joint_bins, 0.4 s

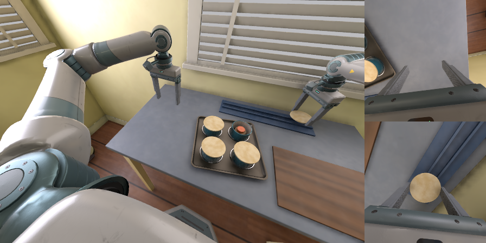R joints 103 27 -114 57 -78 80 -92, 795 -308 64, 7 -10 -99, 87 49 1, 91. L joints 94 57 -80 112 97 -101 56, 544 328 127, 0 0 -100, 0 100 0, 103. Torso joints 638. Base. Camera 128 36 502, 61 31 -73, 45 -89 0

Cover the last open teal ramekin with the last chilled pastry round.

140 130 129 188 125 126 182 180 128 128 128 128 128 128 128 204 128 128 128 128
